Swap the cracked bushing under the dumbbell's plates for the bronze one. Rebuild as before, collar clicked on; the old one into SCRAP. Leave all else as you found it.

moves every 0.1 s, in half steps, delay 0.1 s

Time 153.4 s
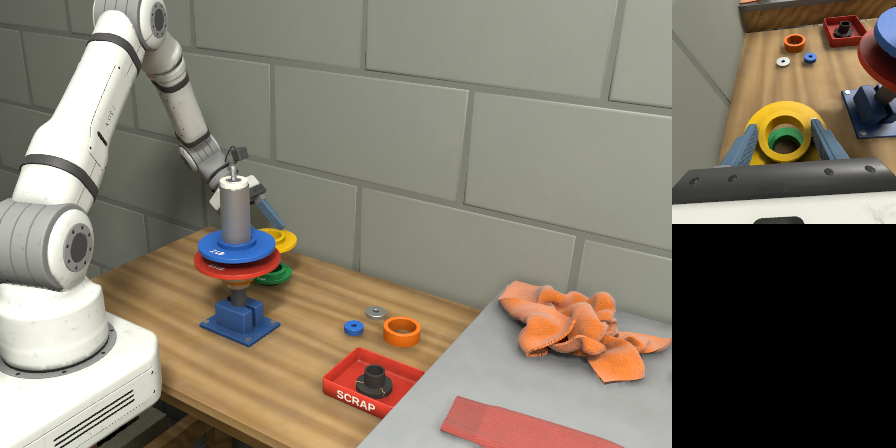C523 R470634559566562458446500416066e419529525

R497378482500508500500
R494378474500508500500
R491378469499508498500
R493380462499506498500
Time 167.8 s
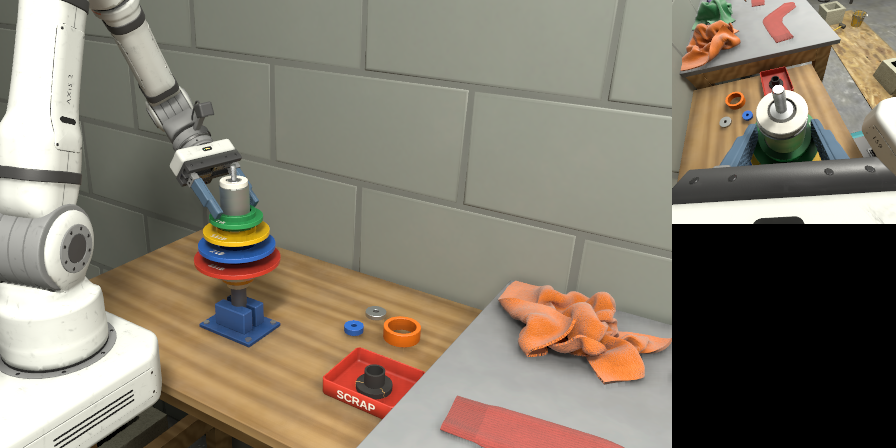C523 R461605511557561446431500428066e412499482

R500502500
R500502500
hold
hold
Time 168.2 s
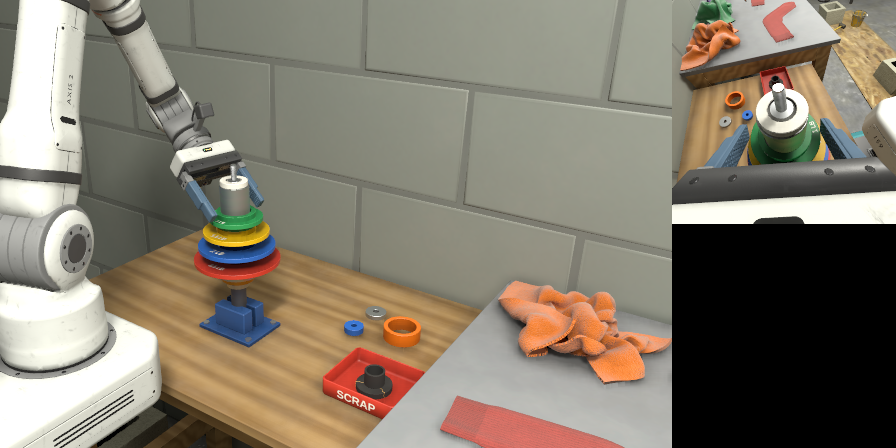C523 R461606511557561446431500428090e412500483

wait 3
R489494509
R475486523
R453476543
R441468557
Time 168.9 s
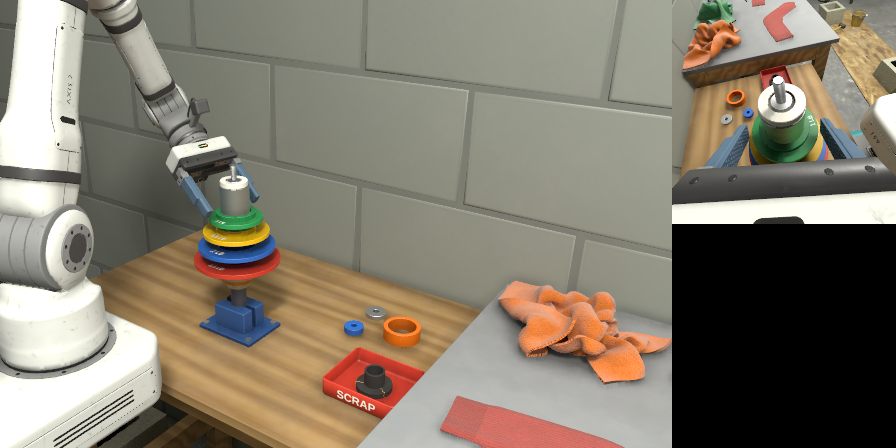C523 R458604514557561446431500428090e411500483

R445468560502498504500
R464474554503498507472
R503480553507498512500
R539486557509496516500
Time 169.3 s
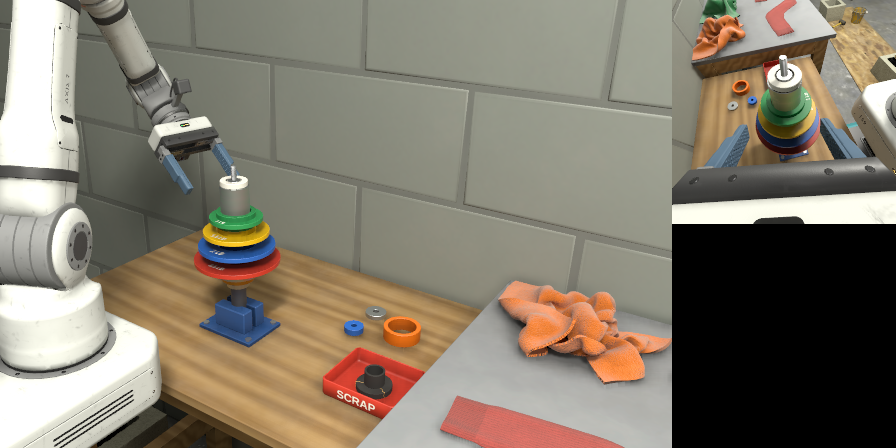C523 R449598525556564447432499427090e407500485

R574500554511494521500
R594514543513492525500
R604528532514492524500
R606538521516492524500
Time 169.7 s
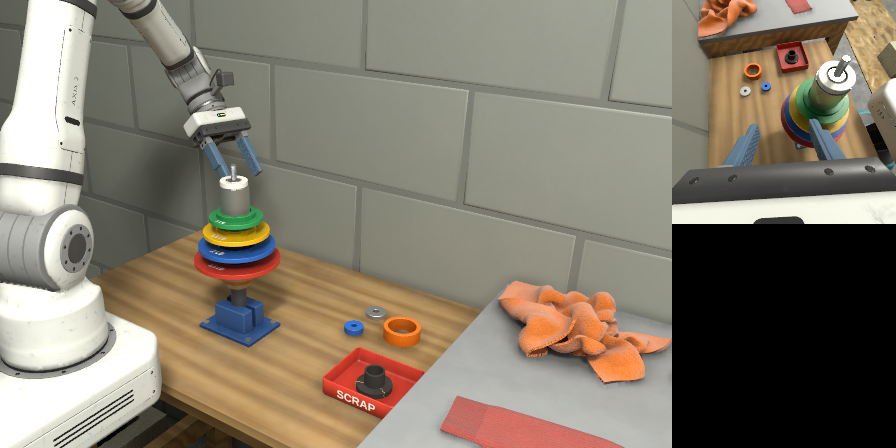C523 R463599535547576454435494424062e413501488

R604550511516490524500
R602556501516490524500
R599562493516490524500
R595566489516490524500
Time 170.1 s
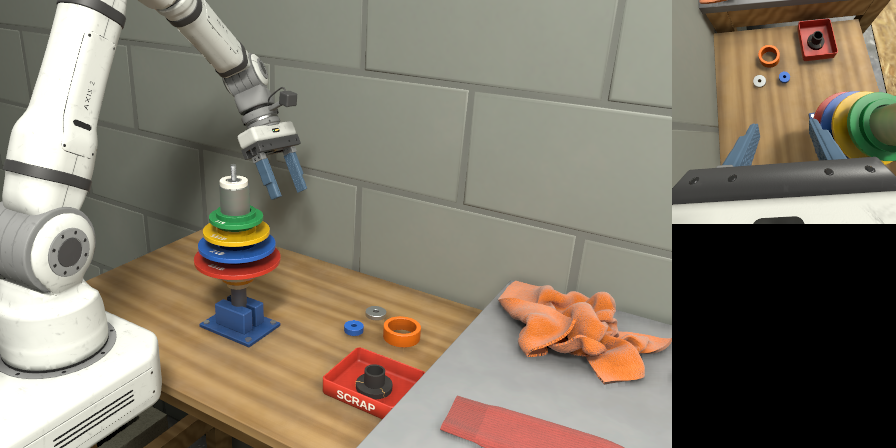C523 R484609537536587465441492420062e424504490

R588570483518490523500
R585574480518490523500
R581578475517490521500
R577580472517488521500
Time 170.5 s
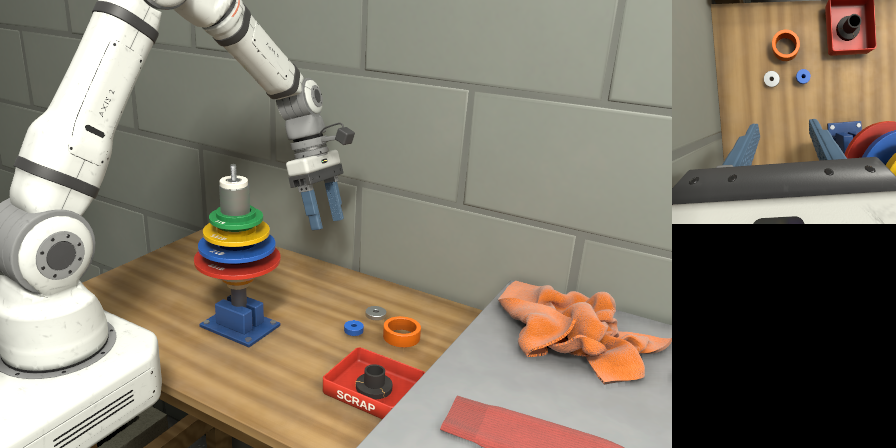C523 R502623534522595478448493415062e438509491

R572582470517488521500
R569582467519488520500
R562586468519490520500
R552582470518490518500
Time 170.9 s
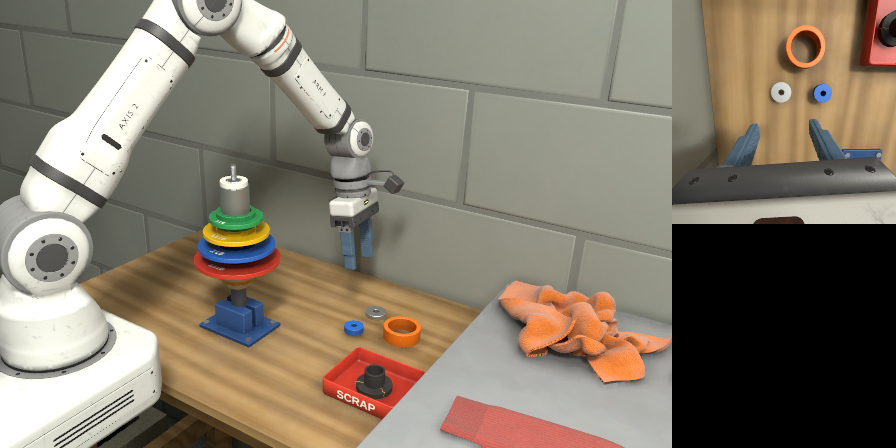C523 R516640528509599491455496411062e454518491

R536566476512492514500
R520546485508494510500
R507522495
R502508499
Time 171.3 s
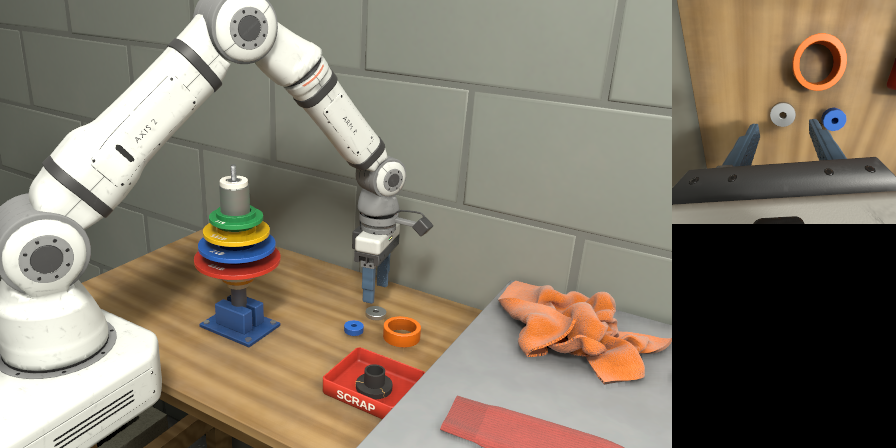C523 R523652524500600499460499408062e466526490

R500500500502500499500
hold
hold
hold
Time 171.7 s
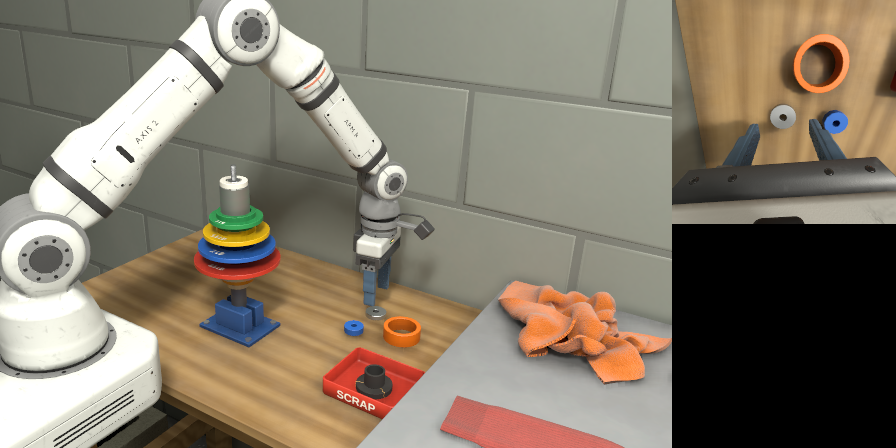C523 R523652524500600500460500408062e467527489

R500514500
R500530500
R500542500
R500540500
R500532500
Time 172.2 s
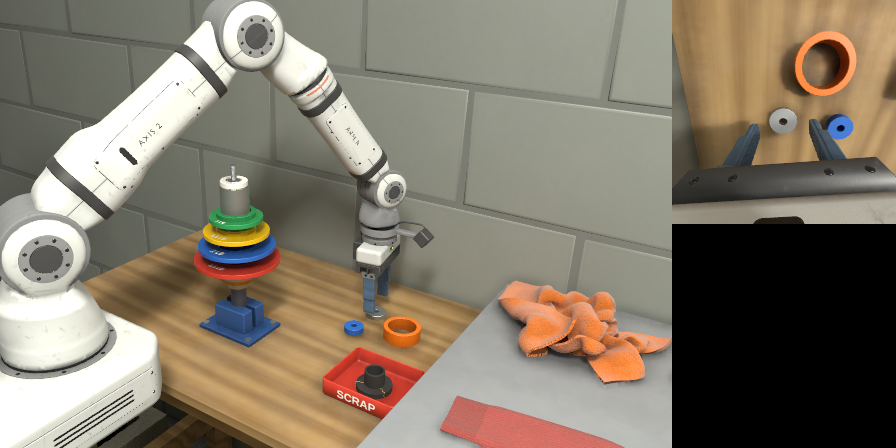C523 R523657524500600500460500408062e469530490

R500520500500500500460
R500510500500500500460
R500504500500500500460
R500500500500500500460
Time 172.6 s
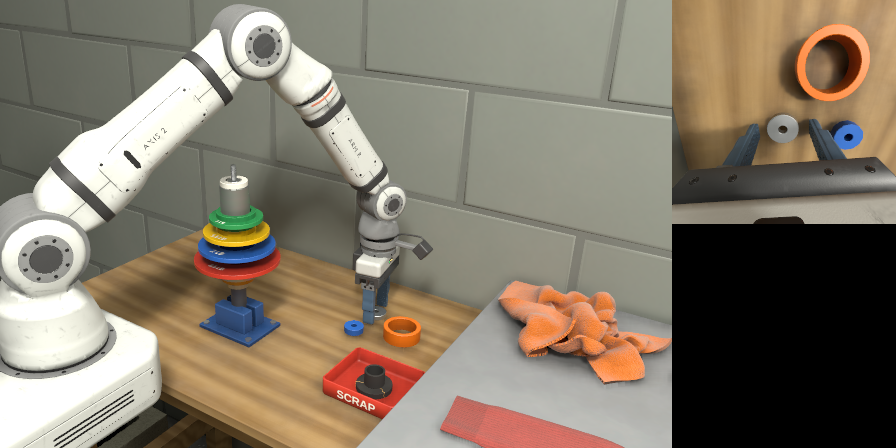C523 R523662524500600500460500408060e471533492

R500498500500500500460
R500498500500500500460
R500500500500500500490
R500500500500500500490
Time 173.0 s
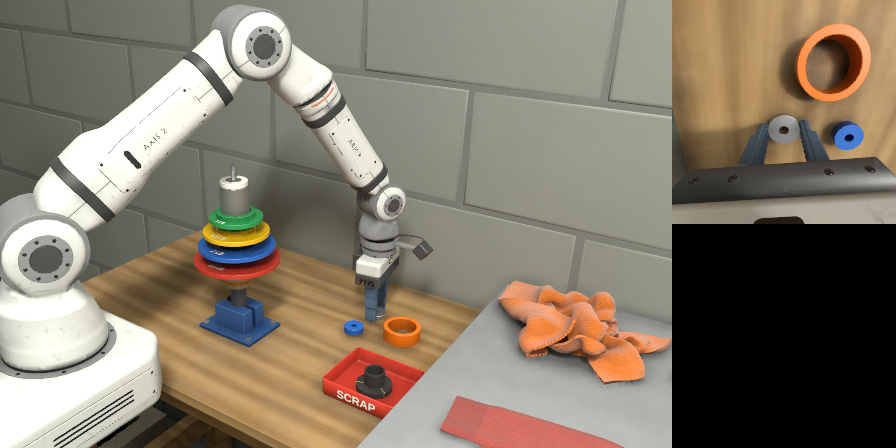C523 R523662524500600500460500408038e471533492

R500498500500500500490
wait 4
R500482500
R497464499
R490436498500492500500
R478418494500486500500
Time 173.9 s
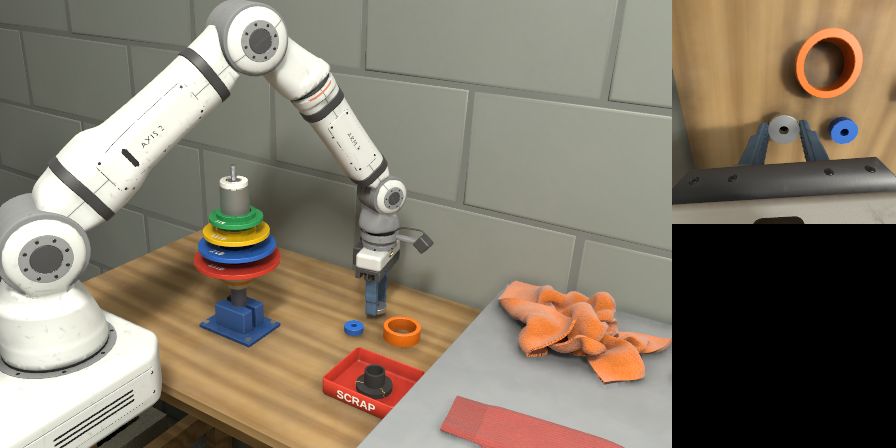C523 R522656523500600500461500408038e468529490

R465400493500478500500
R455394491500476500500
R449392491500474500500
R445392488498474501500
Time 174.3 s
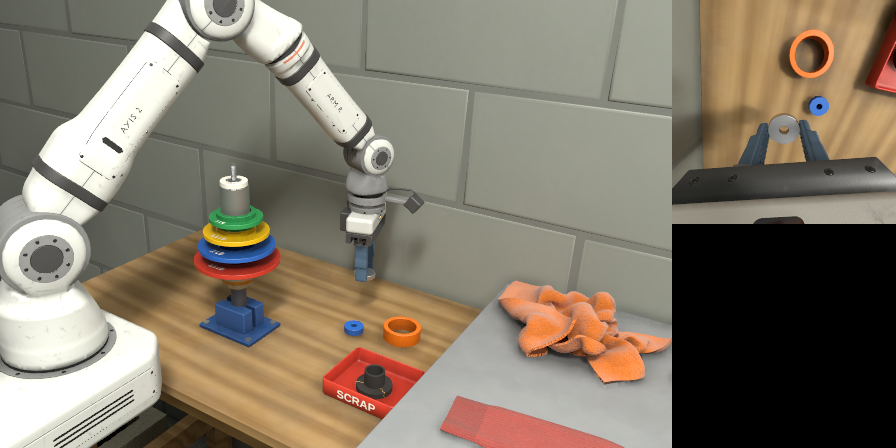C523 R515638522500600500474500403038e459518486

R441394488498474501500
R439394489500474500500
R436398488501474502500
R434398486501474502500
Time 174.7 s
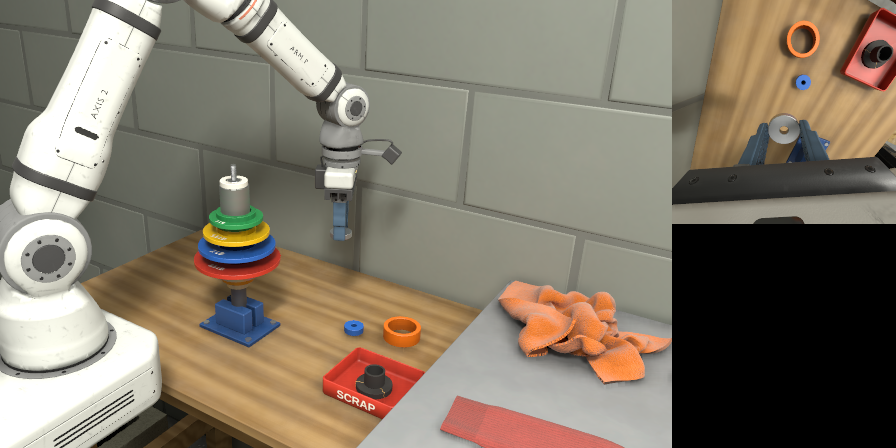C523 R504617520501600500492500400038e442506478

R430402488499474503500
R427404487498474501500
R422408485500474500500
R420412484500474500500
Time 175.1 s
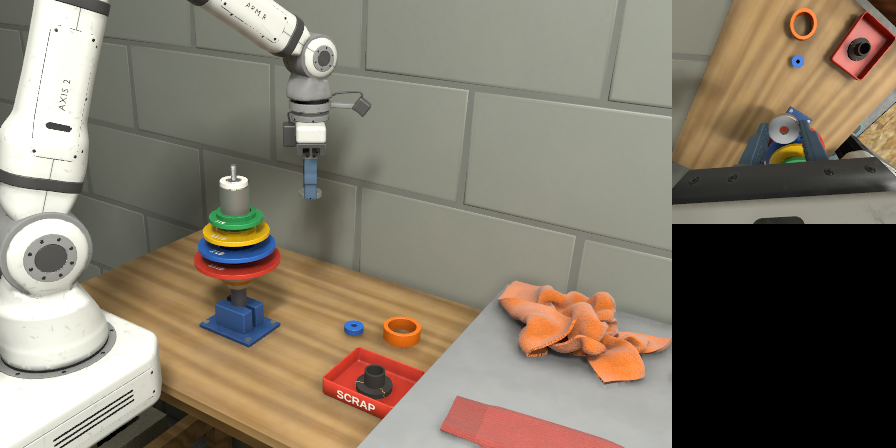C523 R490597517500600500510500401038e425498468

R412416482501474502500
R409426484499474503500
R406442483499476503500
R408462482500478500500
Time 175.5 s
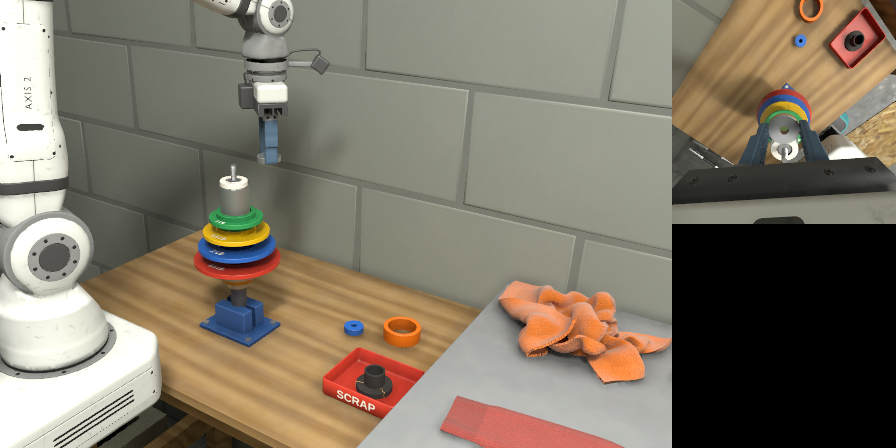C523 R472582514500600500528500404038e408494455

R432490487500484500500
R458514492501490502500
R485528500499496503500
R496526500
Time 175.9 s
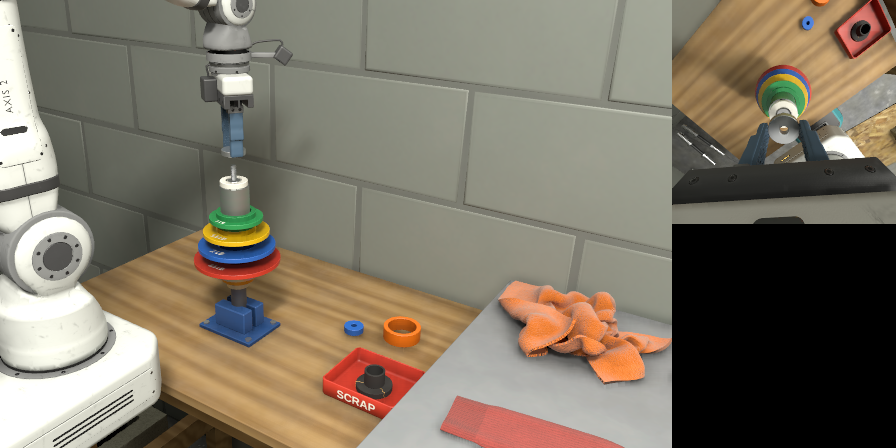C523 R460581511500600500538500407038e399494446

R500514500
R500506500
hold
hold
hold
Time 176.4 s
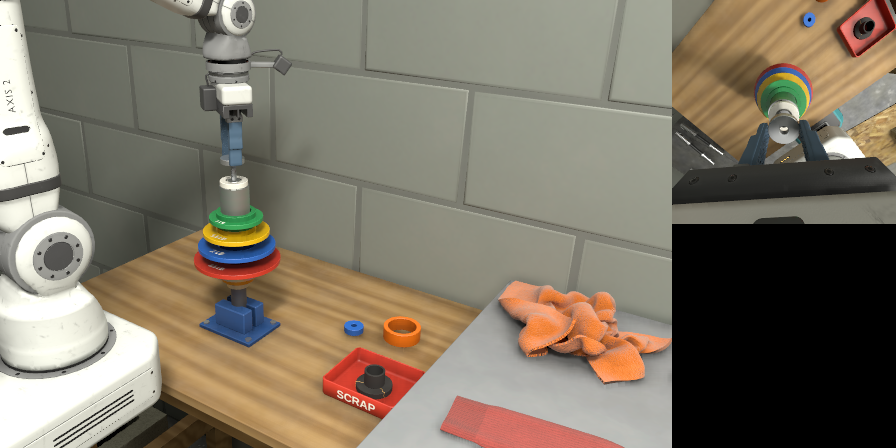C523 R460583511500600500538500407038e399494447

R500502500
R502506499
R502508499
R501508502
hold
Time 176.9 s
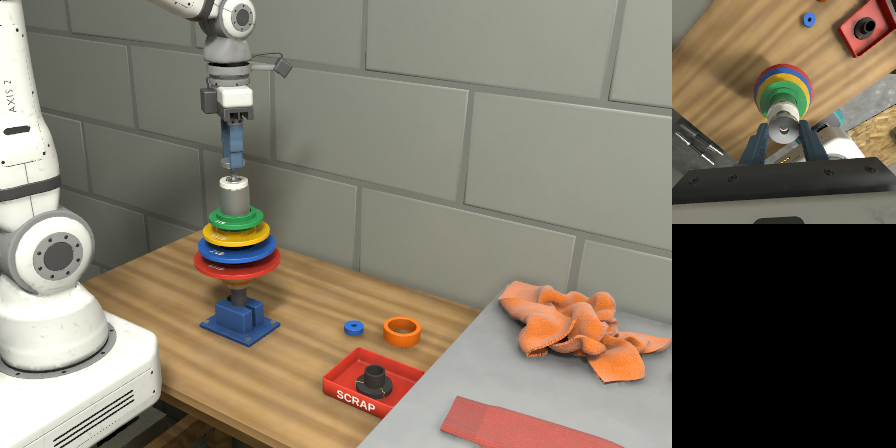C523 R460585511500600500538500407038e400494447

R500502500
hold
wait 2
R500510500
R500520500
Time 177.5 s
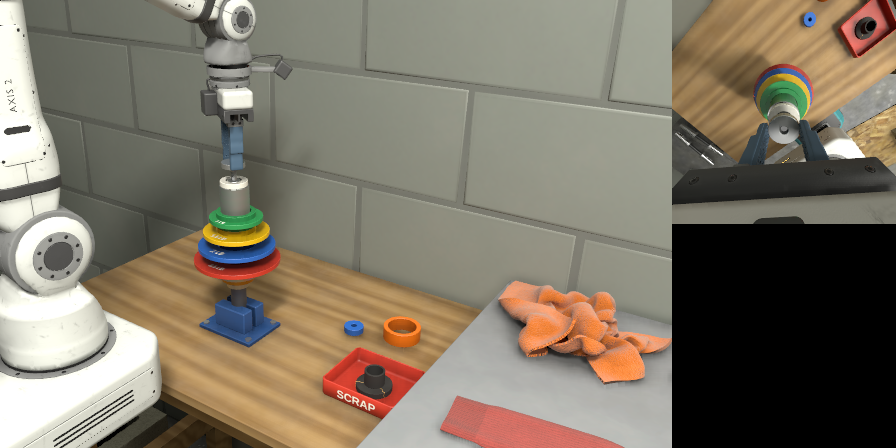C523 R460585511500600500538500407038e400494448

R500526500
R500524500
R500516500
R500510500500498500524
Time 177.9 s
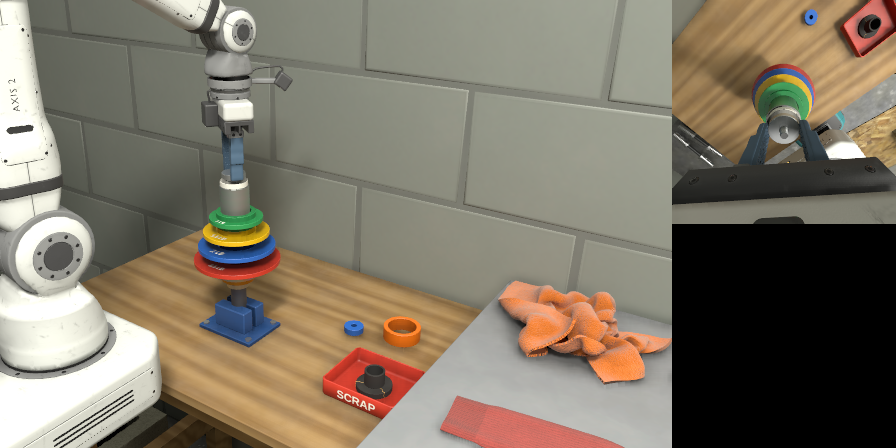C523 R460590511500600500538500407038e401494449

hold
R500502500500500500500
R500502500
hold
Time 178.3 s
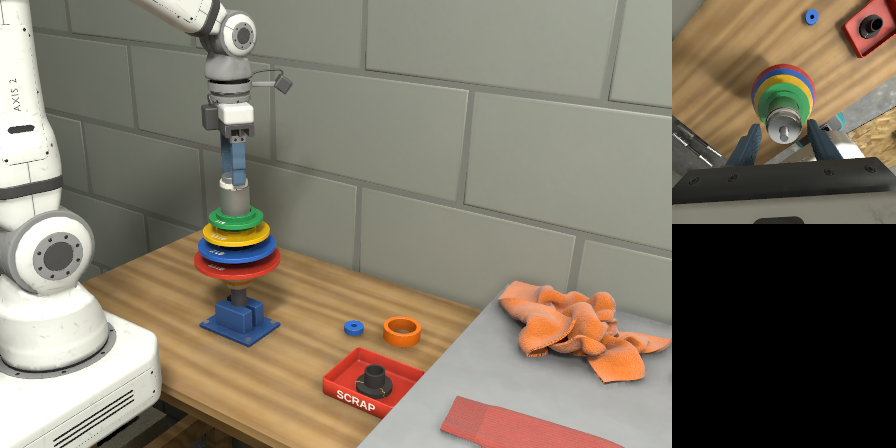C523 R460591511500600500538500408062e402494450

hold
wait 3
R500484500
R500468500
R502454499
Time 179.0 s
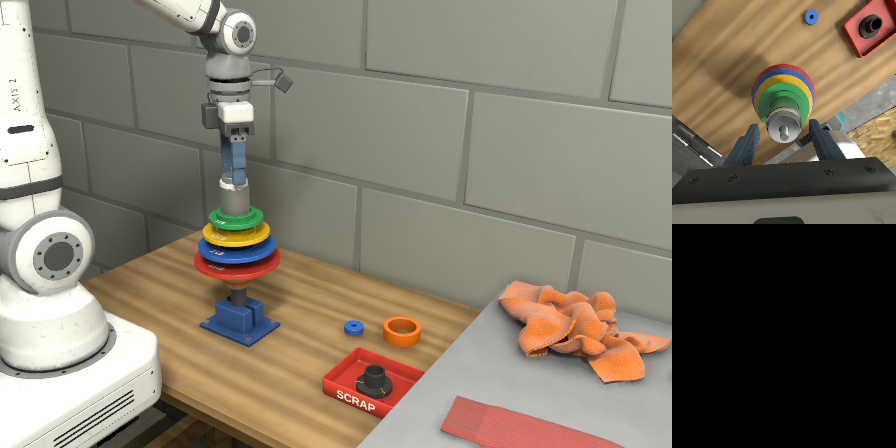C523 R460590511500600500538500408062e401494449

R508454499500502500496
R532474498500504500500
R555502497500506500500
R578534494500508500500
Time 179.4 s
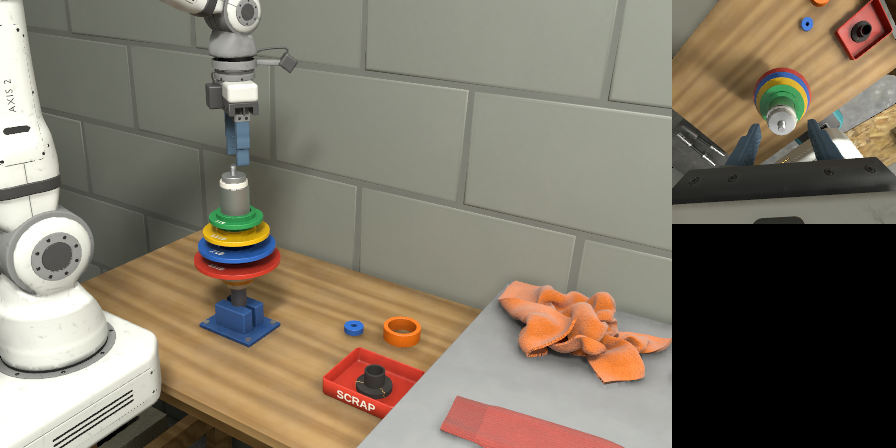C523 R464583511500600500536500407058e400494448

R588554492500510500500
R589570491500512500500
R586578494500512500500
R580584495499512498500
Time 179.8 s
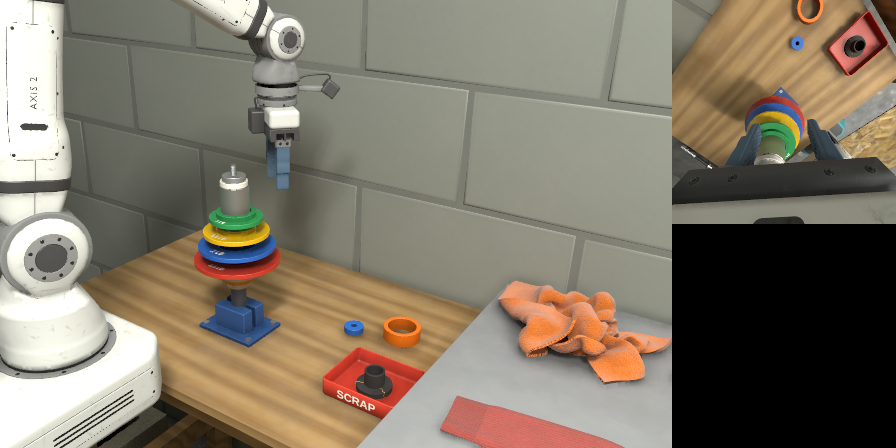C523 R481594510499600500530500404058e412495458

R576588494499512498500
R571592494499512498500
R567594494501512497500
R562598494501512497500
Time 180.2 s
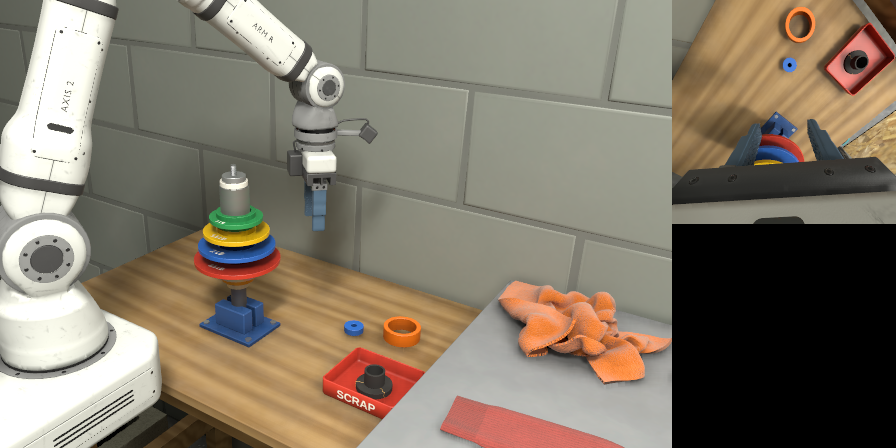C523 R496612508499600500522500402058e429499467

R559600495499512498500
R553604497500512500500
R547604498500512500500
R537604495501512497500
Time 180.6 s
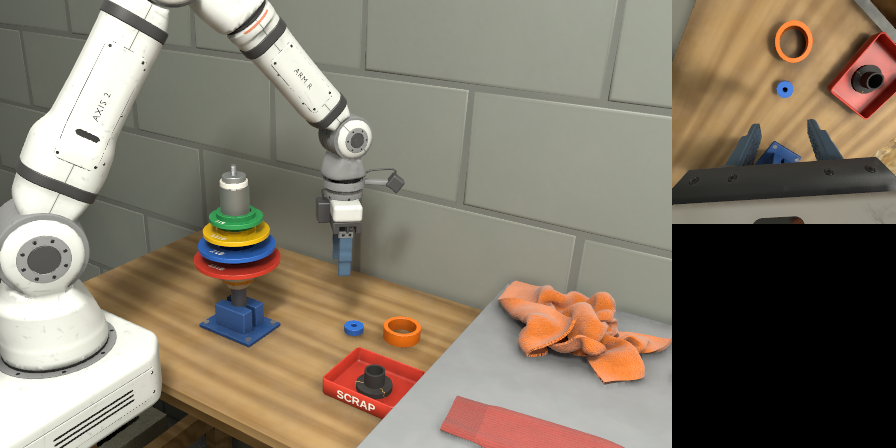C523 R507632508499600500513500401058e446507475

R529600497499510498500
R515578500500508500500
R507552501500506500500
R502524499
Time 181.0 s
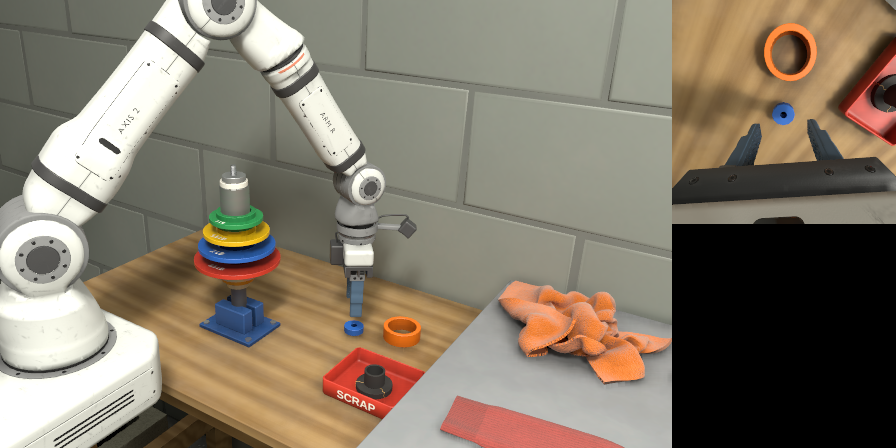C523 R512650507499600500507500400058e460517480

hold
hold
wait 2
R500514500
R498530501
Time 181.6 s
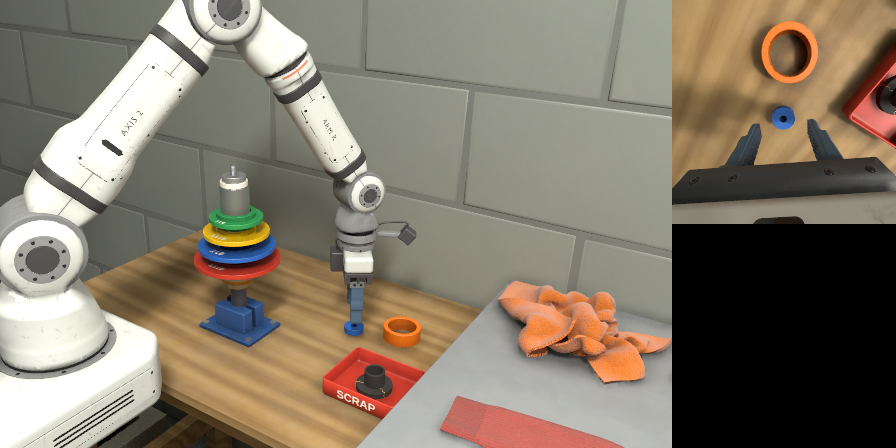C523 R512652507500600500506500400058e462519481

R498542501
R500542500
R500532500
R500520500502500499460
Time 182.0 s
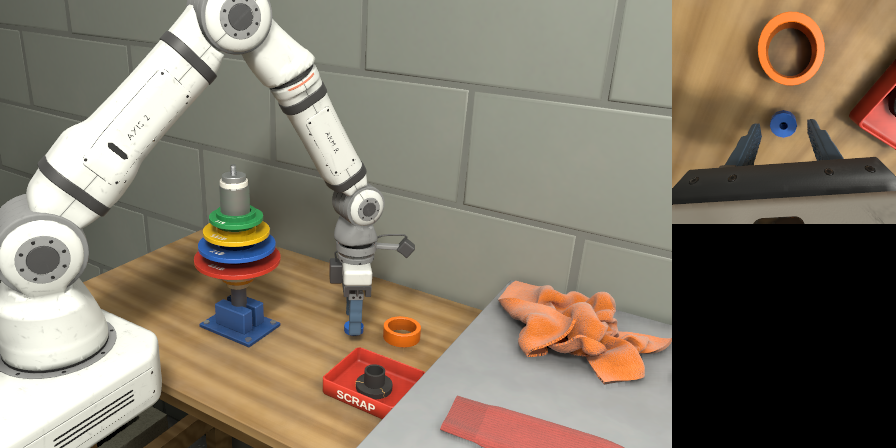C523 R512660507500600500506500400058e467524483

R500508500502500499460
R499504498500500500460
R500502500500500500460
R500500500500500500463
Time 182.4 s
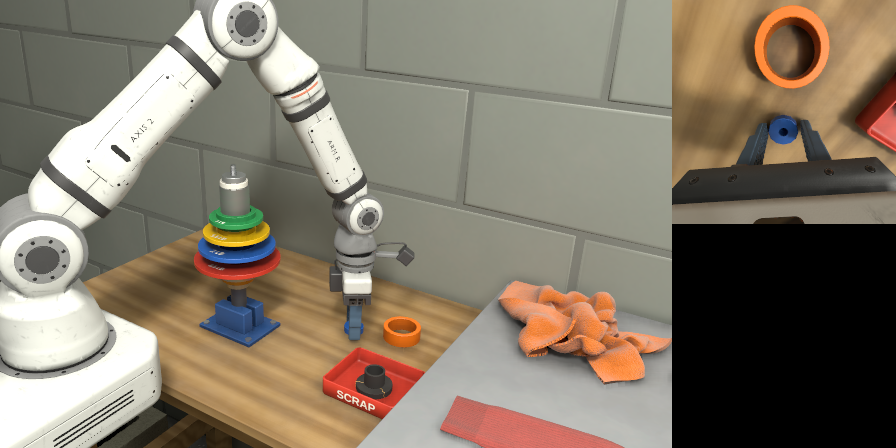C523 R512662507500600500506500400035e467525484

hold
hold
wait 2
R500484500
R500464500
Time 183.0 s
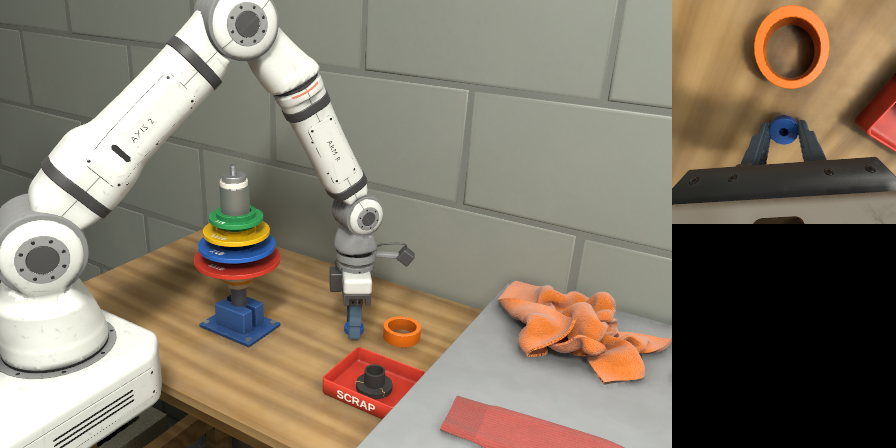C523 R512662507500600500506500400034e467525484

R497432499500496500500
R494408500500492500500
R487392501500490500500
R479388502500490500500
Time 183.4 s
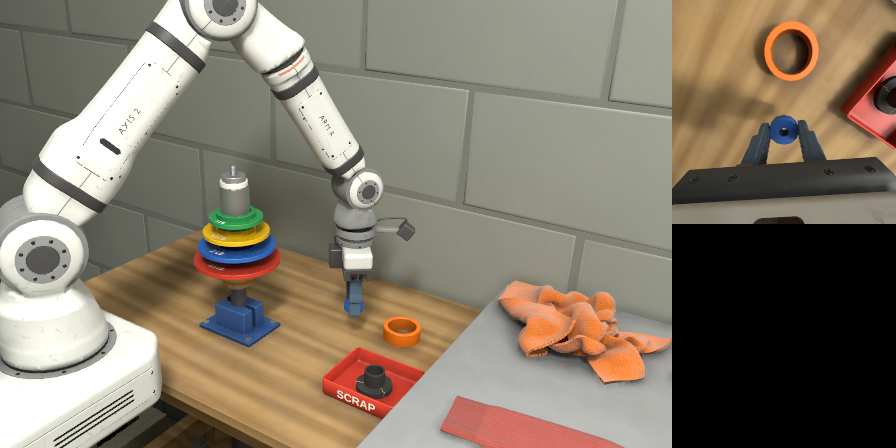C523 R511647507500600500509500400034e461518480

R470388502498490501500
R464390502498490501500
R458392504500490500500
R454394504500490500500
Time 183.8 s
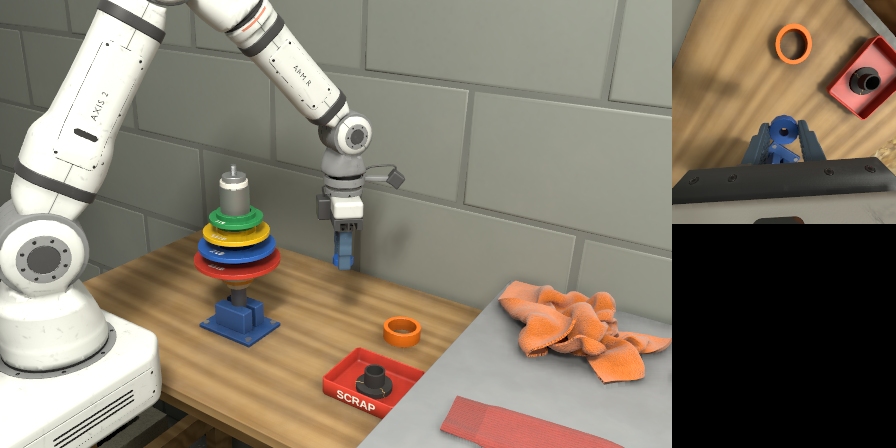C523 R505625508500600500516500401034e446506474

R448396504501488502500
R443400504501488502500
R437406505501490502500
R431408505498490501500
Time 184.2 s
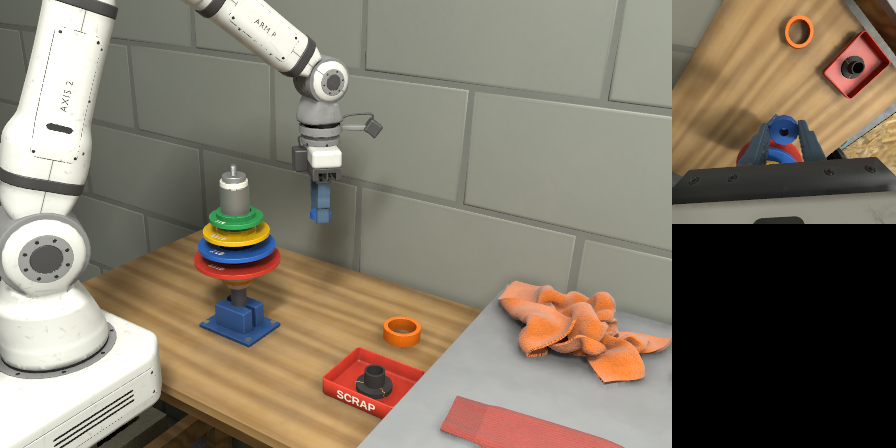C523 R495605508500600500524500403034e429499467

R424414506498490501500
R422418506500488500500
R414424508501488502500
R410432507501490502500
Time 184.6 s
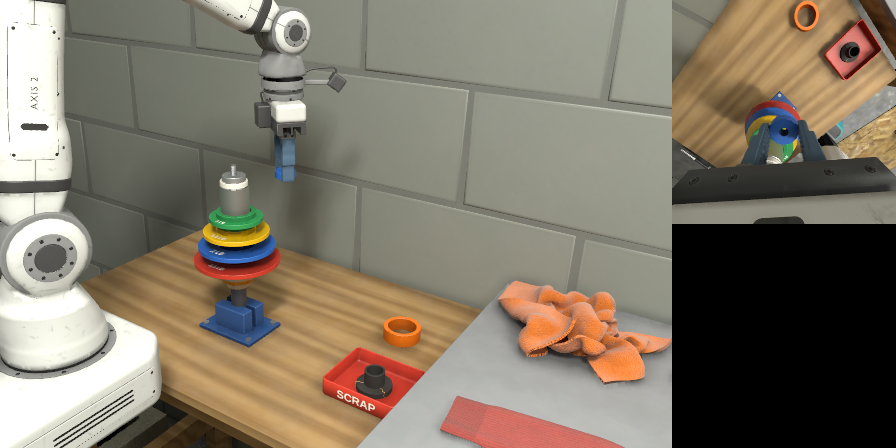C523 R480587509501600500531500405034e412495458

R409450505501492502500
R416468507501492502500
R440496506499492503500
R466518506
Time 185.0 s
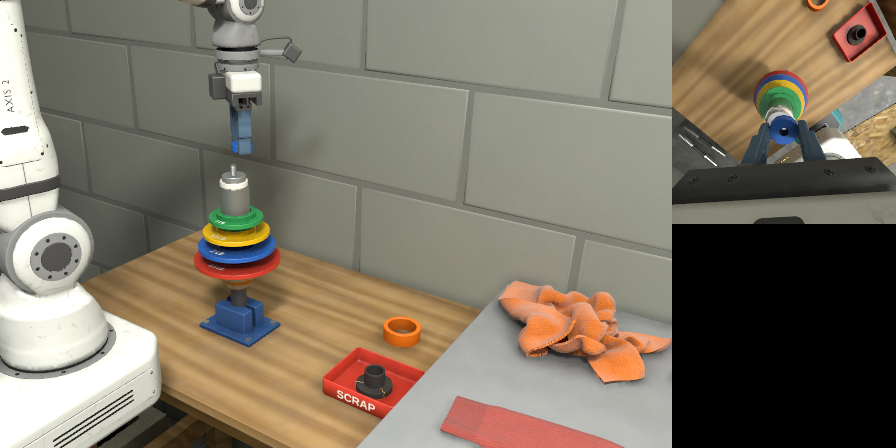C523 R462578511500600500537500407034e399494448

R488528503500498500500
R496524500
R499514498
hold
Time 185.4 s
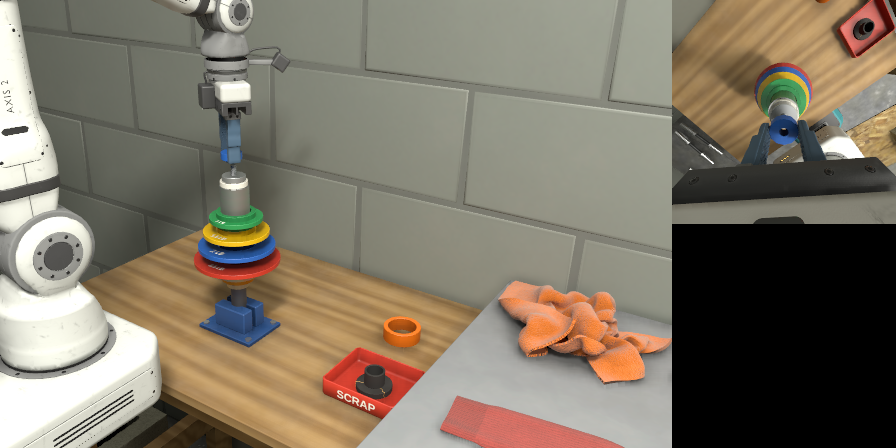C523 R459583511500600500539500408034e399494446

hold
hold
R501502502
R501506502
R501510502
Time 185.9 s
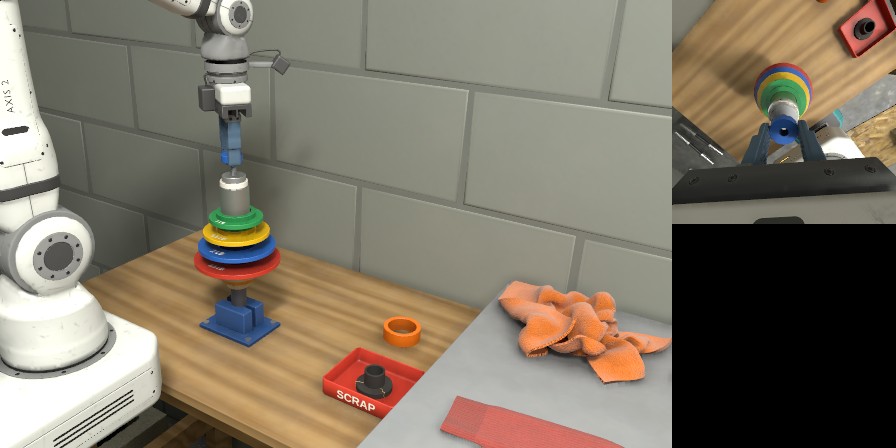C523 R459584511500600500539500408034e399494447

R500510500
hold
hold
R500504500
R500500500
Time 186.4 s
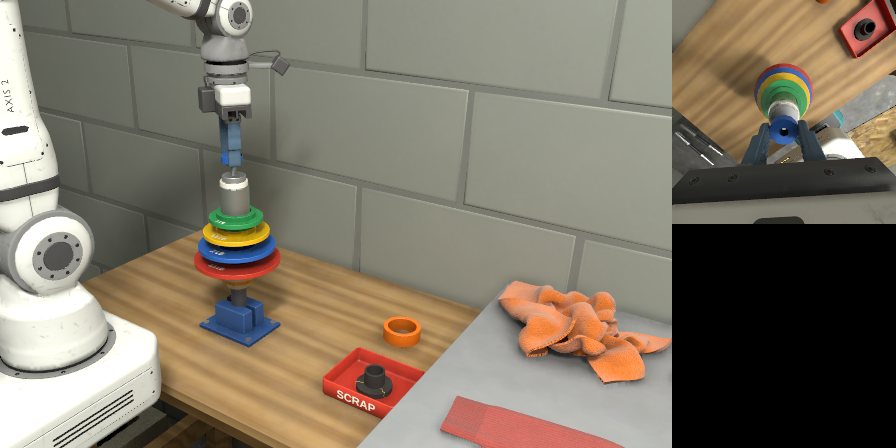C523 R459584511501600500538500408034e399494447

hold
R502500499
R502502499
R500506500
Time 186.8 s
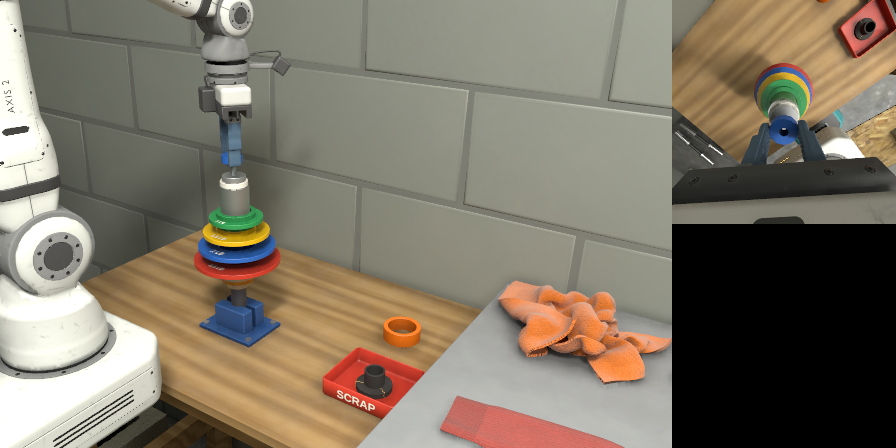C523 R459584511500600500539500408034e399494447

hold
hold
hold
R497506499
R497510499
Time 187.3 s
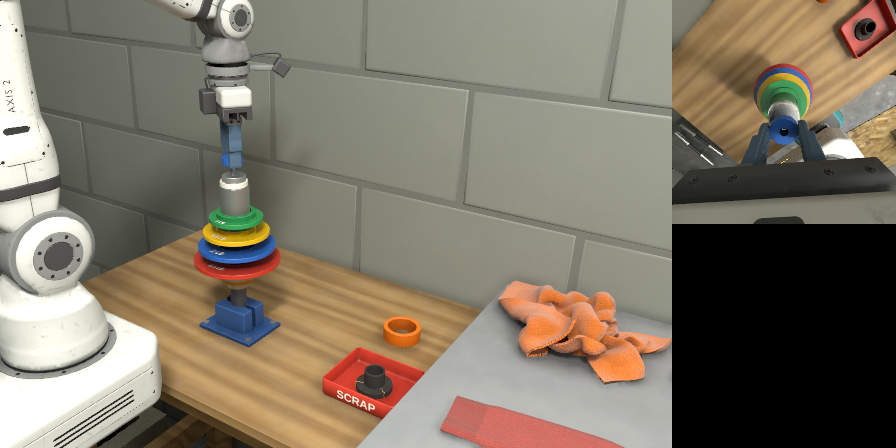C523 R460585511501600500539500408034e399494447

R497514499
R498514501499508503500
R497512499499546503500
R497506499500590500500
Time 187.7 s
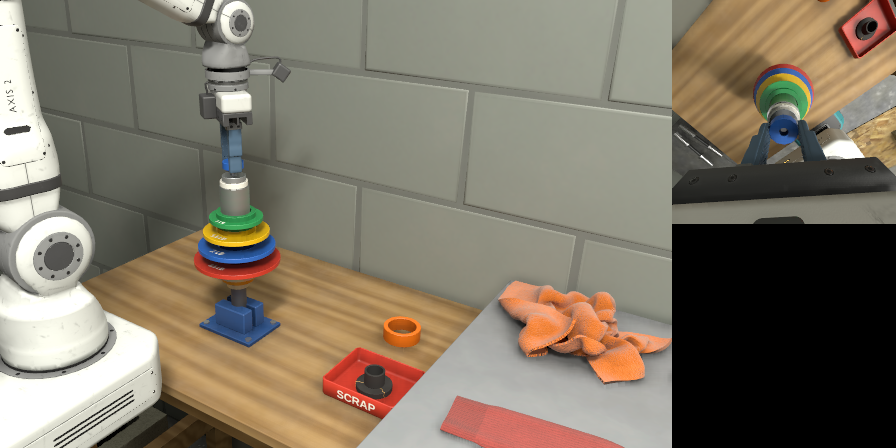C523 R460587511500600500537500407034e400494448

R497506499500616500500
R497506499500622500500
R497506499501622502500
R497506497501622502500
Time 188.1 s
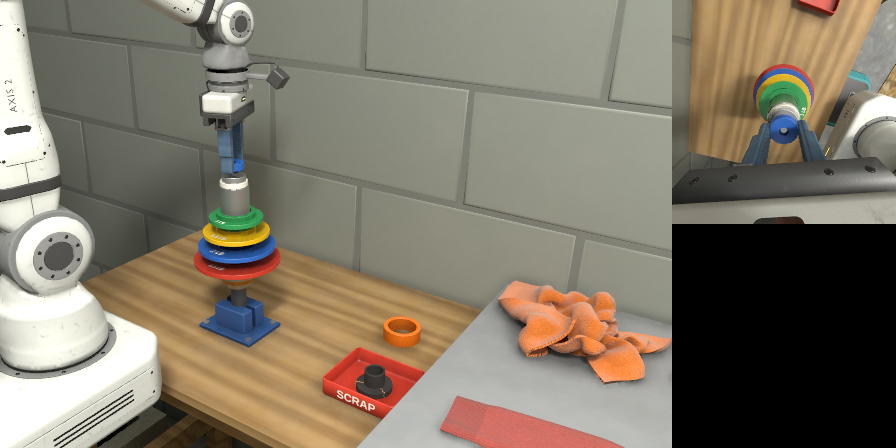C523 R460587511501600500469500405034e400494448

R497506497501622502500
R497506497499622503500
R496506495499622503500
R496506495501622502500
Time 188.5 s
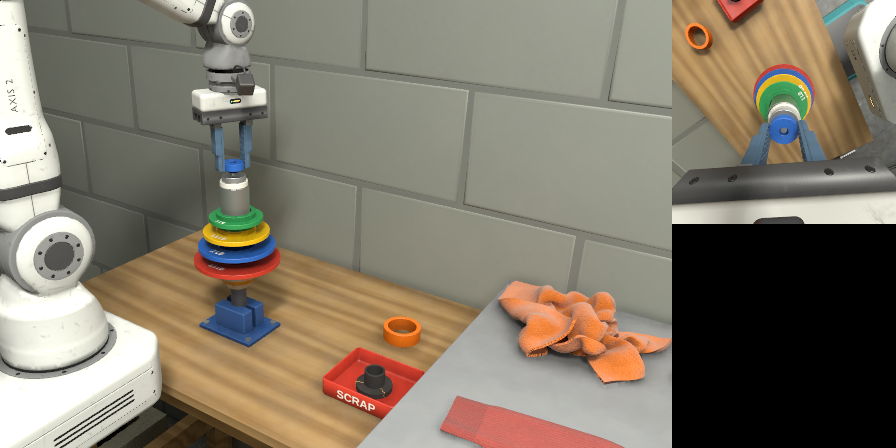C523 R460587512501600500409501458034e400494448

R496506495499622503500
R493506494499622503500
R493506494499622503500
R493506494499622503500
